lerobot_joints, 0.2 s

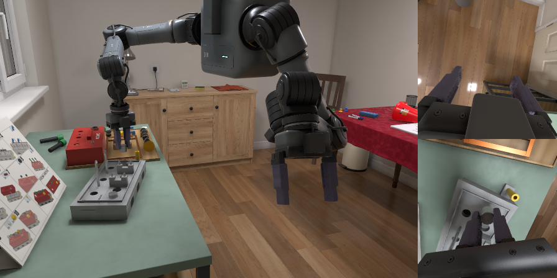R joints 85 37 -109 113 -72 -12 65, 392 -169 125, 0 -1 -100, -99 -17 1, 24. L joints -25 17 41 134 46 -107 9, 220 595 227, 16 42 -90, 98 -19 9, 94. Torso joints 578. Base. Camera 634 980 511, -45 -84 -31, -88 47 1
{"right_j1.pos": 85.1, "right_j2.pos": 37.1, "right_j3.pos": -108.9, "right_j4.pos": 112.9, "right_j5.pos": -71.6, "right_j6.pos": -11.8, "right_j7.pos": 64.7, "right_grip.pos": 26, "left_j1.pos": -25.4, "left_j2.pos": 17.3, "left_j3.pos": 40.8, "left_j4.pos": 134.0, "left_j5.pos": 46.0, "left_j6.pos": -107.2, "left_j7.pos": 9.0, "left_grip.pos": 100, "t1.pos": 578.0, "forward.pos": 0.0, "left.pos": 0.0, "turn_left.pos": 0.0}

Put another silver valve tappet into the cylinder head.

{"right_j1.pos": 87.9, "right_j2.pos": 28.6, "right_j3.pos": -109.6, "right_j4.pos": 108.5, "right_j5.pos": -70.9, "right_j6.pos": -8.2, "right_j7.pos": 77.0, "right_grip.pos": 20, "left_j1.pos": -25.3, "left_j2.pos": 17.2, "left_j3.pos": 40.9, "left_j4.pos": 134.0, "left_j5.pos": 46.1, "left_j6.pos": -107.2, "left_j7.pos": 8.9, "left_grip.pos": 100, "t1.pos": 578.1, "forward.pos": 0.0, "left.pos": 0.0, "turn_left.pos": 0.0}
